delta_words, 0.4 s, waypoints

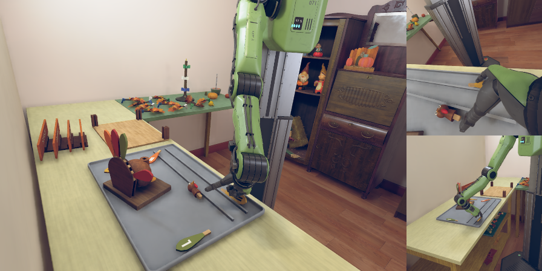R 86 445 643, -63 69 36, 73 38 57, 71, tips 15 -12 123, 16 103 124, 7 43 74, -10 40 66. Base. Camera 495, 2 37 93, 100 -6 0

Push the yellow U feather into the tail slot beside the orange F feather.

R left 2 tipaway 0 close 5t500500500i499489503m500500500r500500500
